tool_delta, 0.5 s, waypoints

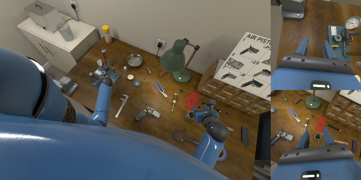R 360 667 229, 18 71 68, 97 -25 2, 47. L -307 841 499, -56 70 44, 61 0 79, 52. Base. Head 22 63. Camera 962, 0 89 46, 100 0 0

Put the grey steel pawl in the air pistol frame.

R500500501 L500500501 B492405559 E500500
